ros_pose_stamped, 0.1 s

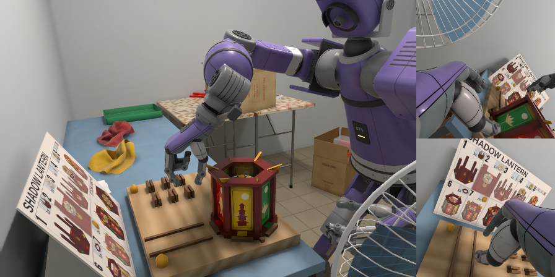R 613 63 187, -1 1 -100, 95 -30 -1, 18, tips 15 23 124, 15 69 125, 6 43 73, -10 40 66. L 340 229 113, 57 -82 -7, -81 -57 11, 70, tips 15 -4 124, 21 -89 126, 4 -89 125, -12 -90 122. Base. Camera 777 644 486, -33 -89 -32, -93 37 -5
right_pose: {position: {x: 0.6127, y: 0.0628, z: 0.1871}, orientation: {x: -0.806, y: -0.592, z: 0.002, w: 0.008}}
right_gripper: {position: 0.0178}
right_thumb: {thumb_x: 0.0151, thumb_y: 0.0232, thumb_z: 0.1238}
right_index: {index_x: 0.0154, index_y: 0.0689, index_z: 0.1249}
right_middle: {middle_x: 0.0063, middle_y: 0.0432, middle_z: 0.0734}
right_ring: {ring_x: -0.0101, ring_y: 0.0404, ring_z: 0.0658}
left_pose: {position: {x: 0.3401, y: 0.2294, z: 0.1132}, orientation: {x: 0.666, y: -0.305, z: 0.584, w: 0.349}}
left_gripper: {position: 0.0698}
left_thumb: {thumb_x: 0.0149, thumb_y: -0.0045, thumb_z: 0.1243}
left_index: {index_x: 0.0210, index_y: -0.0894, index_z: 0.1256}
left_middle: {middle_x: 0.0041, middle_y: -0.0892, middle_z: 0.1254}
left_ring: {ring_x: -0.0124, ring_y: -0.0903, ring_z: 0.1216}
base: {forward: 0.0000, left: 0.0000, turn_left: 0.000}

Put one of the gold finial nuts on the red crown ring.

right_pose: {position: {x: 0.6339, y: 0.0761, z: 0.1639}, orientation: {x: -0.754, y: -0.657, z: -0.004, w: 0.006}}
right_gripper: {position: 0.0224}
right_thumb: {thumb_x: 0.0147, thumb_y: 0.0206, thumb_z: 0.1244}
right_index: {index_x: 0.0151, index_y: 0.0719, index_z: 0.1252}
right_middle: {middle_x: 0.0062, middle_y: 0.0437, middle_z: 0.0746}
right_ring: {ring_x: -0.0101, ring_y: 0.0405, ring_z: 0.0665}
left_pose: {position: {x: 0.3402, y: 0.2294, z: 0.1132}, orientation: {x: 0.666, y: -0.305, z: 0.584, w: 0.349}}
left_gripper: {position: 0.0697}
left_thumb: {thumb_x: 0.0152, thumb_y: -0.0047, thumb_z: 0.1239}
left_index: {index_x: 0.0210, index_y: -0.0888, index_z: 0.1256}
left_middle: {middle_x: 0.0041, middle_y: -0.0892, middle_z: 0.1252}
left_ring: {ring_x: -0.0125, ring_y: -0.0902, ring_z: 0.1216}
base: {forward: 0.0001, left: 0.0000, turn_left: 0.000}
